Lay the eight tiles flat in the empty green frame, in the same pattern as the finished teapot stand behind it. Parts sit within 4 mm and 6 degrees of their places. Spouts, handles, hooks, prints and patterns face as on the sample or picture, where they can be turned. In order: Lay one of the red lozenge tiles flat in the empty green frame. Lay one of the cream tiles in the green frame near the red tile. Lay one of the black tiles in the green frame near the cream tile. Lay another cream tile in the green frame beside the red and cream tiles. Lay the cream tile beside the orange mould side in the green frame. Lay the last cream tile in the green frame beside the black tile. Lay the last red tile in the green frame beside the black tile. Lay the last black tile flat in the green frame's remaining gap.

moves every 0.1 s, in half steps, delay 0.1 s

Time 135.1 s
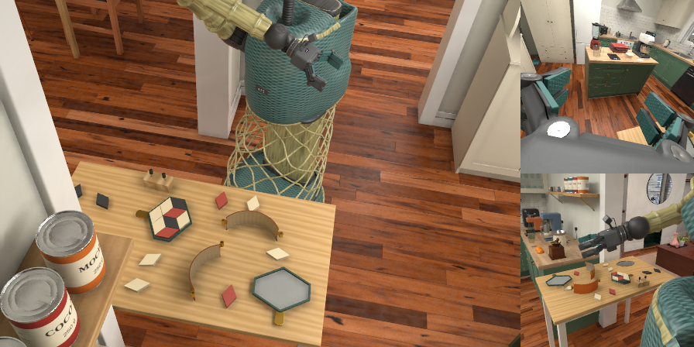C549 R577778607583530453448510415112e424733685

hold
B500500504
B501500513
B502500527
R503502498 B503500540
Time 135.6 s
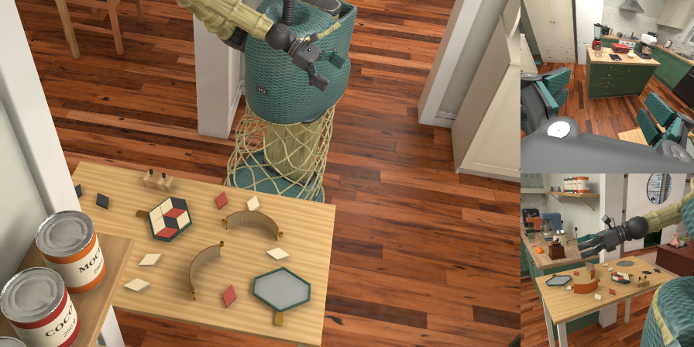C549 R581778608585530456451510413112e425733680

B504500551
B504500561
R503500500 B504500568
B505500573
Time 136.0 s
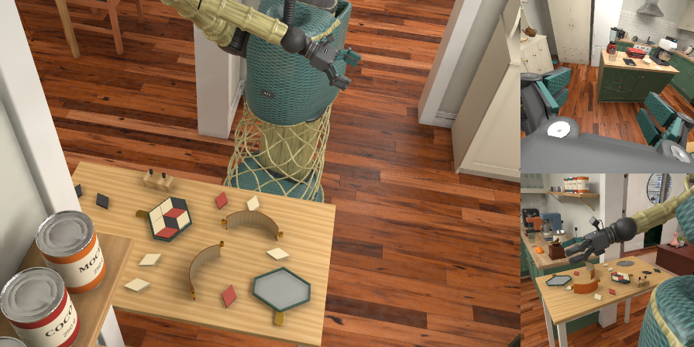C549 R600778613591530472467511406112e434733657

B506500575
B506500576
B505500572
B505500567
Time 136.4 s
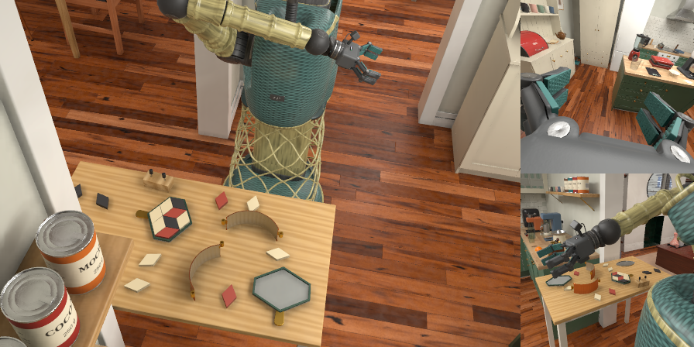C549 R622779625595530492489511401112e450733631

B504500559
B503500548
B503500537
R498498501 B502500523
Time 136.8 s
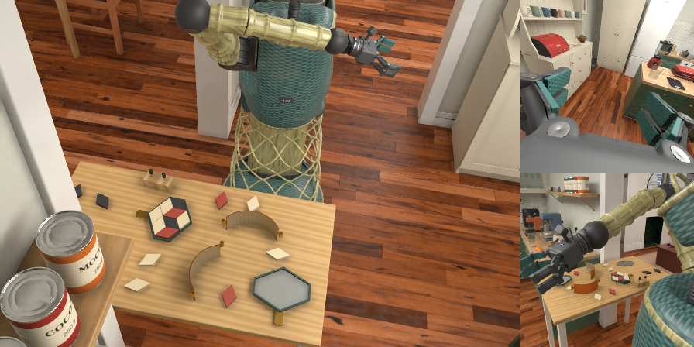C549 R635779636595530507504510401112e464733615

B501500510
R497500500
R497500500
hold
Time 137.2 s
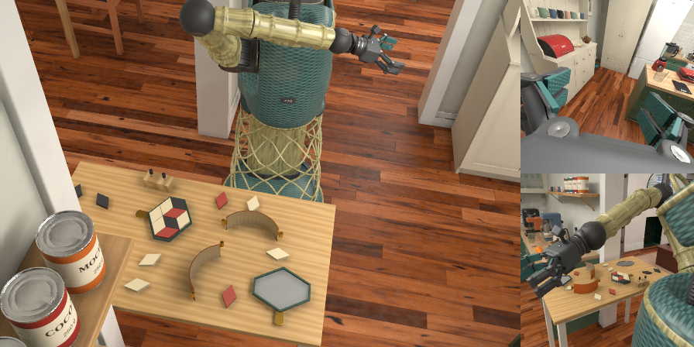C549 R636778637595530509506510401112e466733614

hold
hold
hold
R492504496500504500460
R483512490500508503460
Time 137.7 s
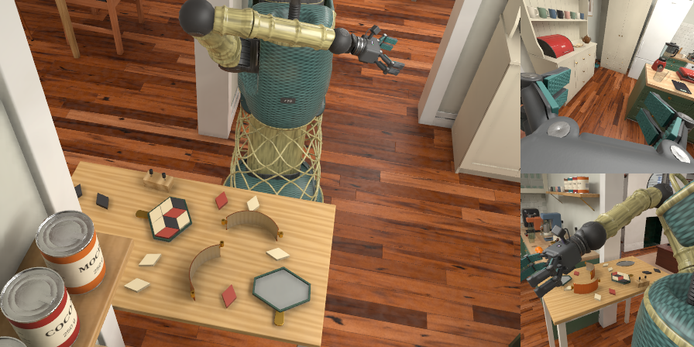C549 R636779637595530508505510401112e465734613

R468522476498516504460
R456528462499522506460
R448540443500528507479
R444546427499534508500
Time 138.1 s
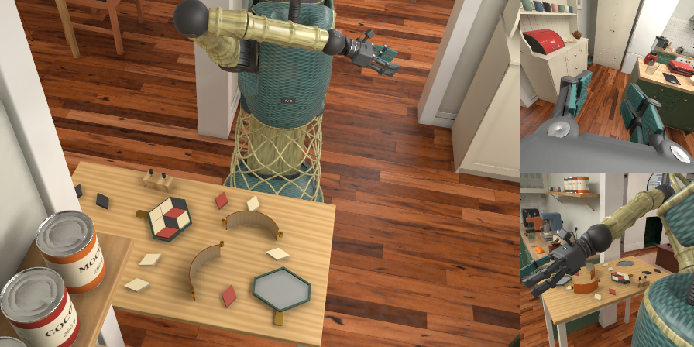C549 R628784630594533496492510401055e457736614

R447550417499536508500
R452550411501536509500
R456550409501534509500
R457548408501534509500
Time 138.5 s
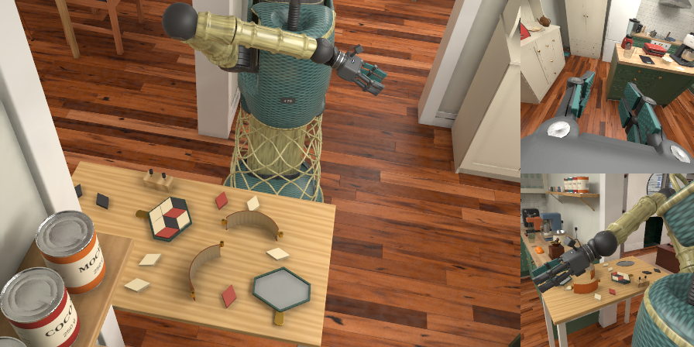C549 R617794612588538472466509406053e451739613

R456548409501534509500e495500503
R454550410501536509500
R451550412501536509500
R448552415504536509500
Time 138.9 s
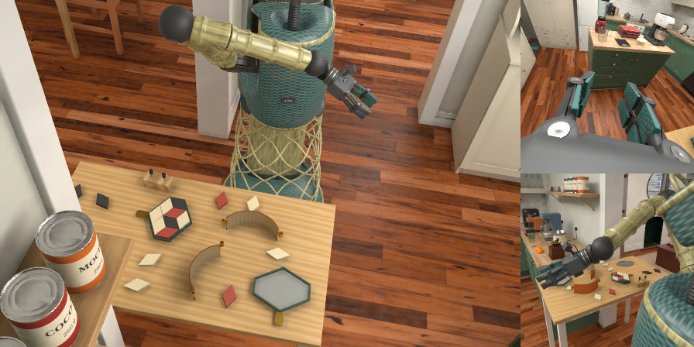C549 R607805593576543452444508418053e449741612

R441552419504538509500
R437552424504538509500
R433552432506538508500
R428552436506540508500
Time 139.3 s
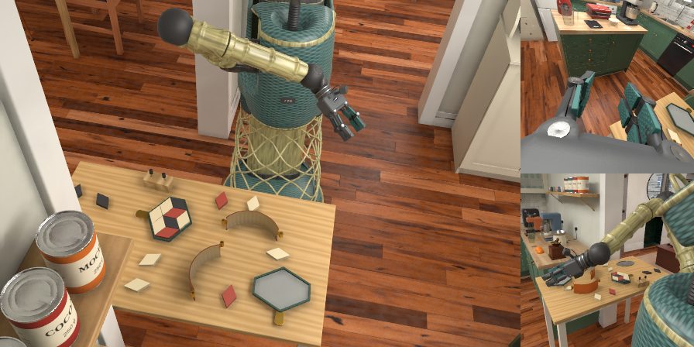C549 R593816576559549435424506436053e448742611

R424552443506540508500
R420550449505538507500
R417548455506538505500
R413548459509540506500
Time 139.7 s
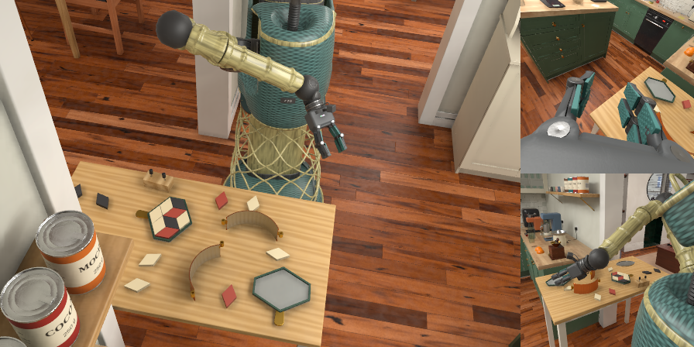C549 R576827564537554424409505459053e446744610

R412546464509540506500
R409544471508540504500
R404542474508538504500
R400540480508538504500
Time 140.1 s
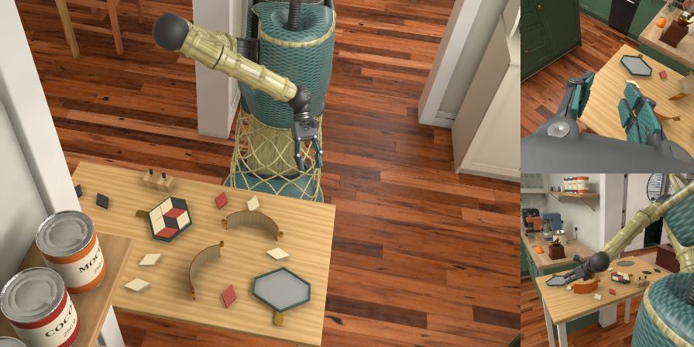C549 R557837557513560421401504487053e443746610

R399538485510540503500
R397538489510540503500
R393536494508538501500
R393534497508536501500
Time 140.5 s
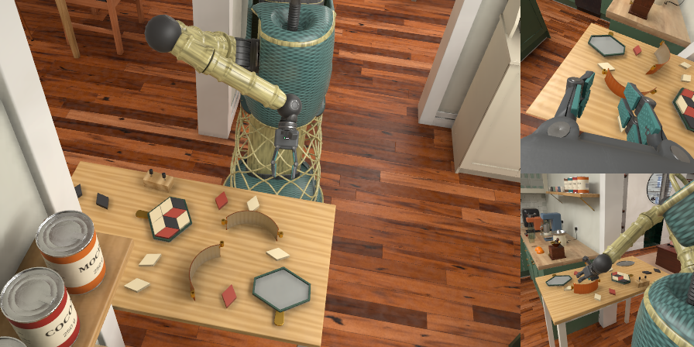C549 R535845554490565424401502515053e435750612

R393536501510538500500
R397536503509536499500
R397538506507536500500
R395542507507534500500
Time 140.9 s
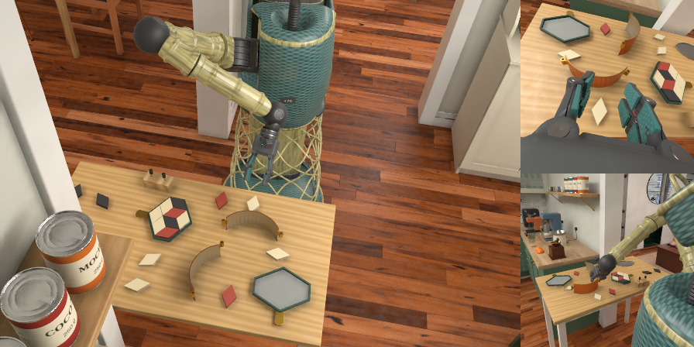C549 R512853554472569434408502540053e424754616

R404550509509532499500
R411556509506530498500
R430558508504524499500
R451556507504516499500
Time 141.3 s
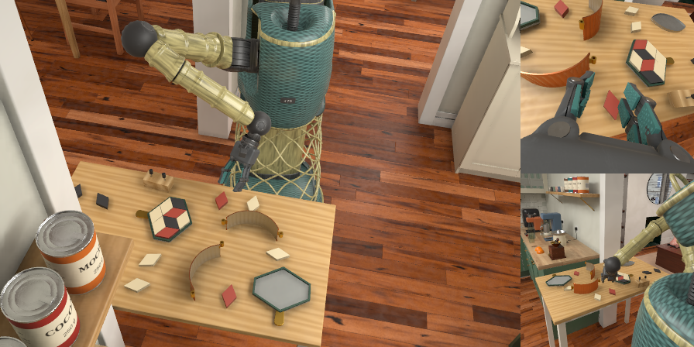C549 R491865556459573445420500560053e415762618

R473550504502508499500
R490540502500504500500
R497524502
R501512502
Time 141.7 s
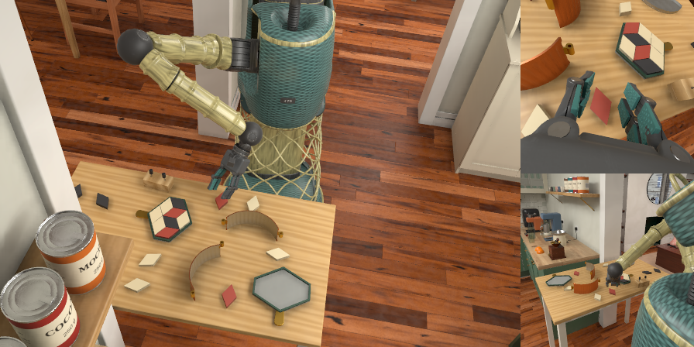C549 R486875557456574448423500564053e414766615

R501504502
R500502500
hold
hold
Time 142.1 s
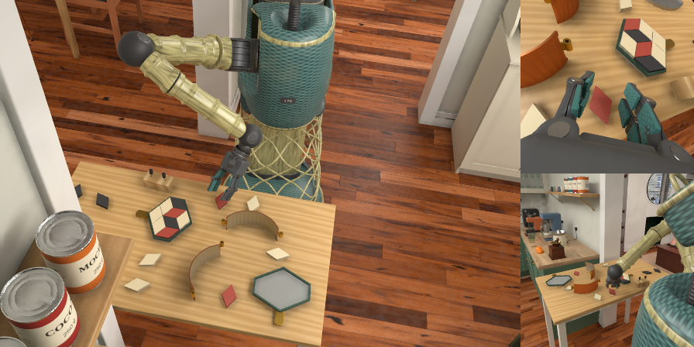C549 R485876557456574448424500564053e414767614

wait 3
R503500500
hold
hold
R502498499
hold
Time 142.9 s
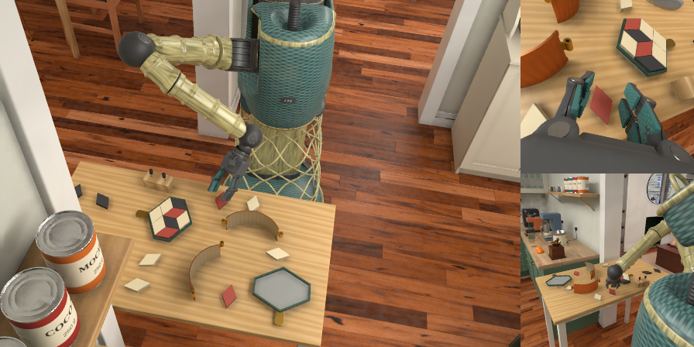C549 R486876557456574448424500564053e414767614

hold
R501504502
R502510503
R504518502
R503522500
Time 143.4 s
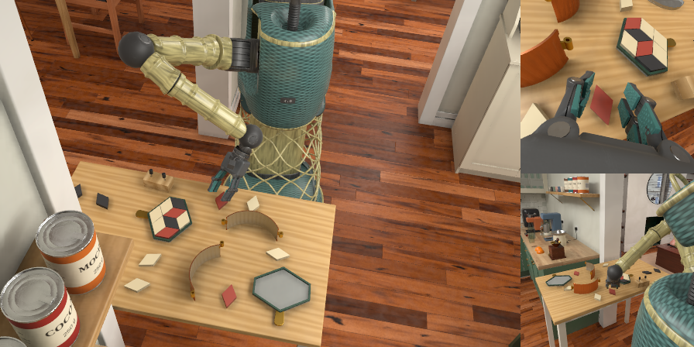C549 R486877557456574448423500564053e415768613

R503522500
R501518502
R501510502
R500504500
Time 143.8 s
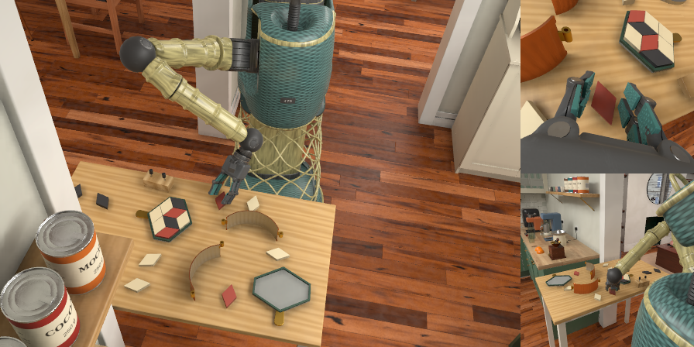C549 R486881557456574448424500564053e416770611

hold
R500500500500500500460
R501500502500500500460
R501500502500500500460
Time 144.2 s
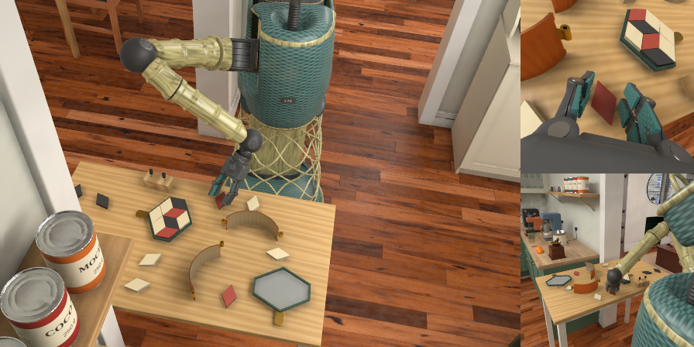C549 R486882557456574448423500564041e416770611

R501500502500500500490
R500500500500500500490
R502500499500500500490
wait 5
R500488500
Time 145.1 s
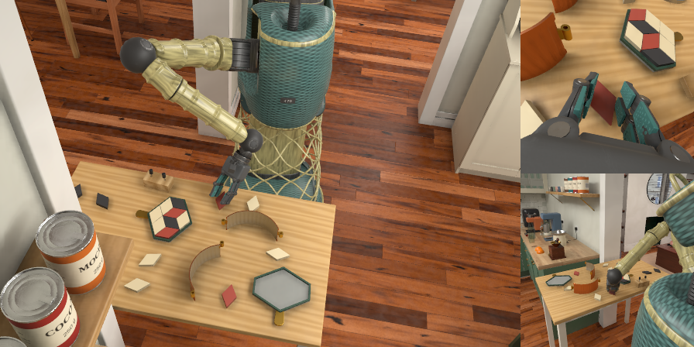C549 R486882557456573448423500564041e416770610

R500474500
R505452497500498500500
R510434490
R525422473500494500500
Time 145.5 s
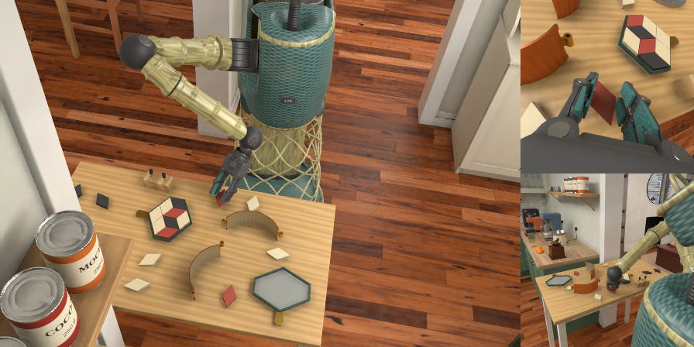C549 R487875557457574448423500564041e415765615

R540420452500490500500
R552438434500488500500
R563458422500484500500
R568476416500482500500
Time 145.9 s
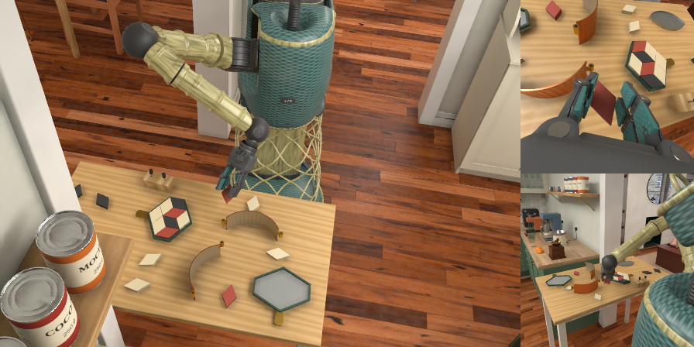C549 R496860545461574445418500558041e422758614

R568486413497482500500e548506457
R570496412497482500500e548514454
R570502412499482498500
R570506412499482498500
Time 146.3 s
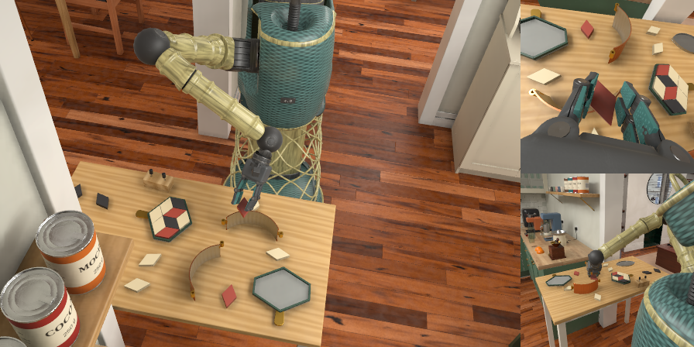C549 R511857527468574441412499547041e434760604

R570508415497482500500
R570510415497480500500
R568512413497480500500
R568514413499482498500
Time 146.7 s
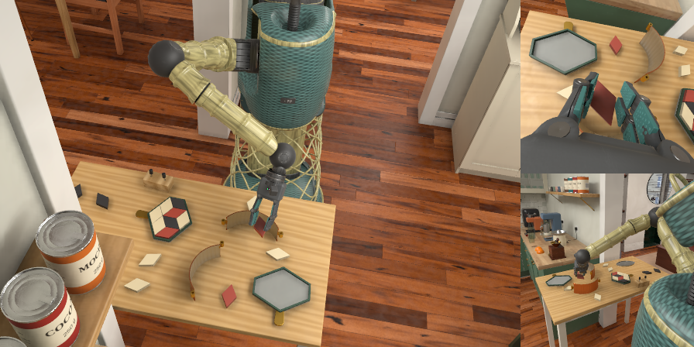C549 R526859508476574437406500535041e446765595

R570516415499482498500
R570516415497482500500
R568516413497482500500
R568518416497482500500
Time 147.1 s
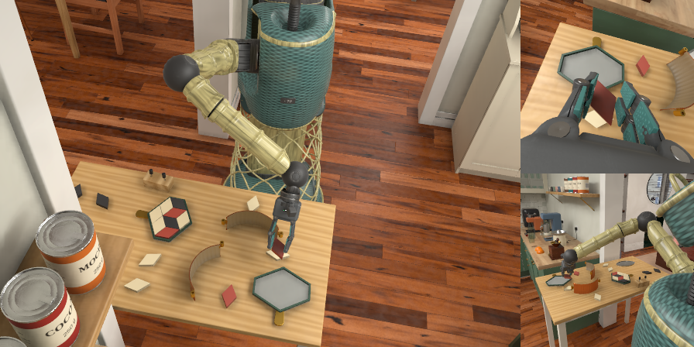C549 R541862489484574435403500523041e459772586

R565524418499482498500
R557528428499484498500
R546530443497488500500
R530530462497492500500
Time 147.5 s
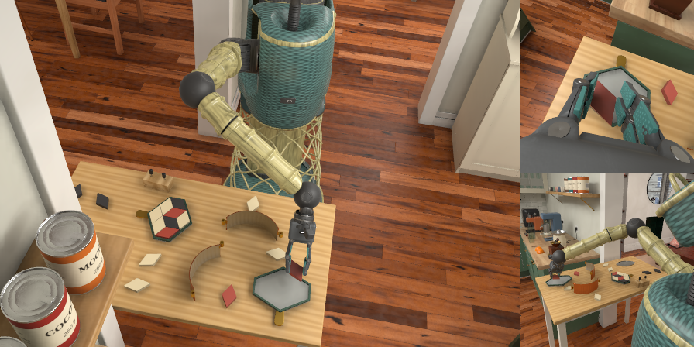C549 R554867472492574433401500512041e471781579

R515530480
R504524492500498500500
R502516499
R501506502
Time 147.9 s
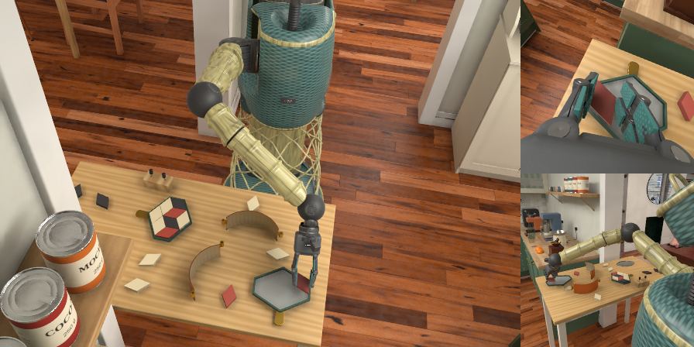C549 R557873468494574433400500509041e473785577

R501502502
hold
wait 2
R498504501
R497510502
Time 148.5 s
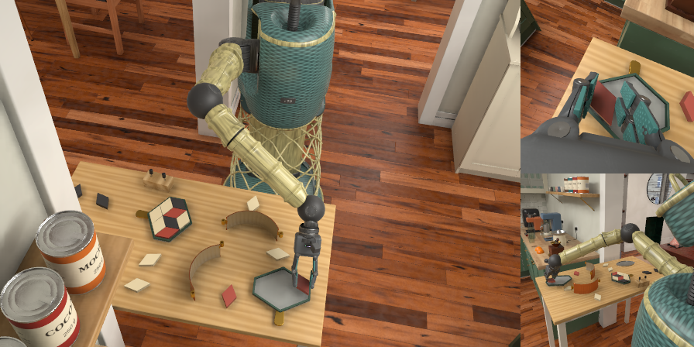C549 R557873468494574433400500509041e473785577

R498516501500502500500
R501520502
R504518502
R504512502
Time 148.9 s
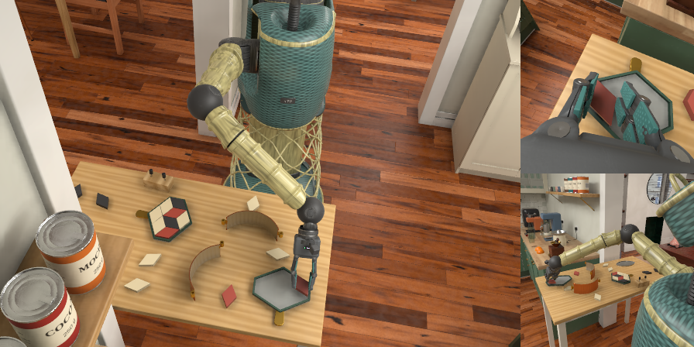C549 R557877469494574433400500510041e473787576

R503506500
R503504500
hold
hold
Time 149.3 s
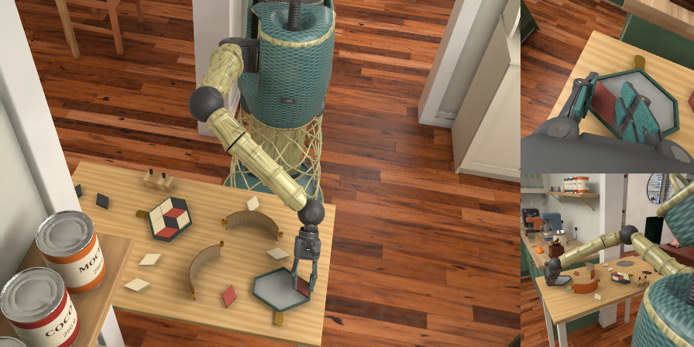C549 R557879469494574433400500510041e474788576

hold
R501498502500500500511
hold
hold
hold
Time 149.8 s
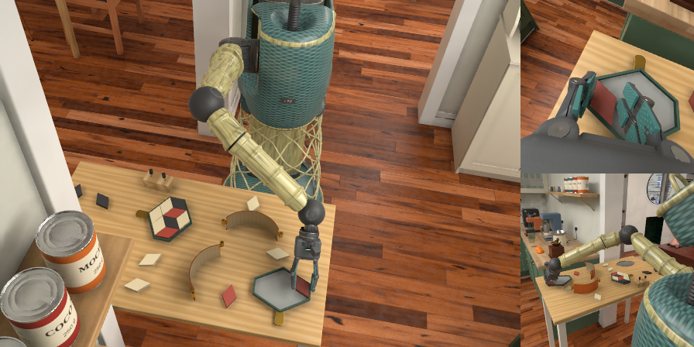C549 R558879469494574433400500510052e474788576

R500494500
R500486500
R496470505
R491454516500504500500
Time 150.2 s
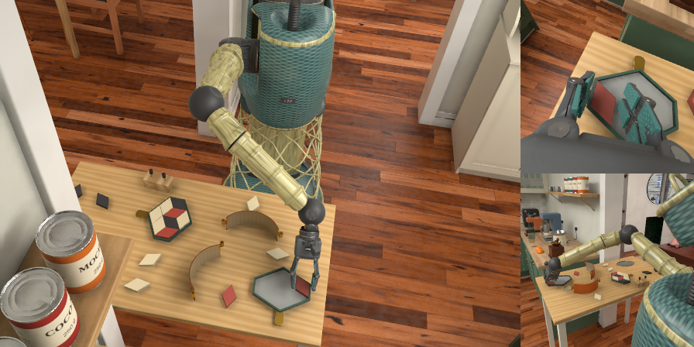C549 R557877469494574433400500510052e474786576

R484444536500508500500
R474444560500512500500
R463454580500518500500
R457466589500520500500
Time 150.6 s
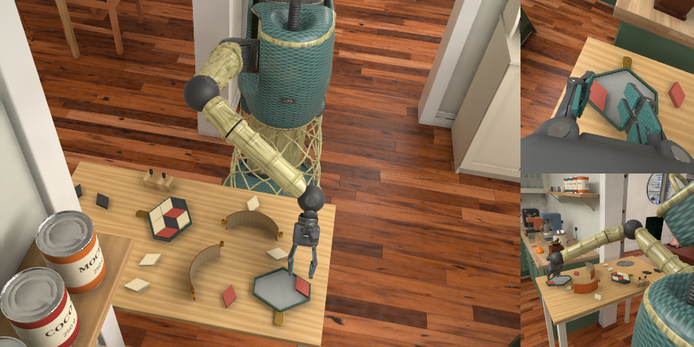C549 R554867476490574433401500515052e469778580

R457476591501520502500
R455480593501522502500
R453486594501522502500
R452492595501522502500
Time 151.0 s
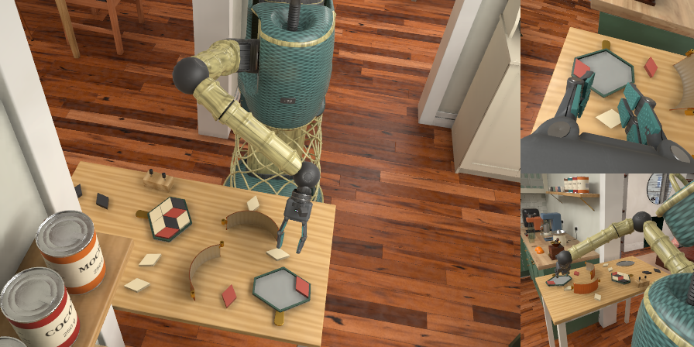C549 R543860498479573435405501531052e459766589

R453496597503524500500
R454500595503524500500
R454506595501522502500
R452512595501522502500
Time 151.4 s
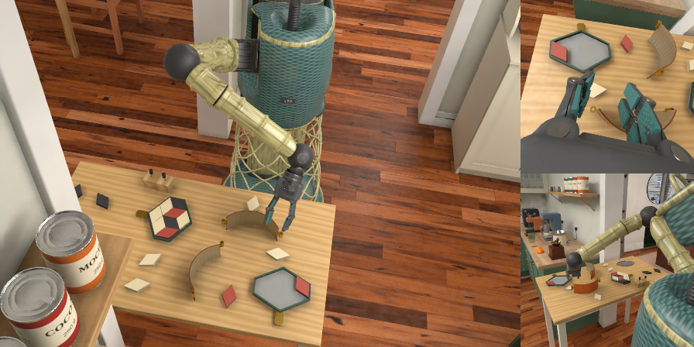C549 R533859519469573439411501546052e452759596

R453516594503522500500
R454520595504524502500e478494513
R457528591502522503500
R458538586501520502500
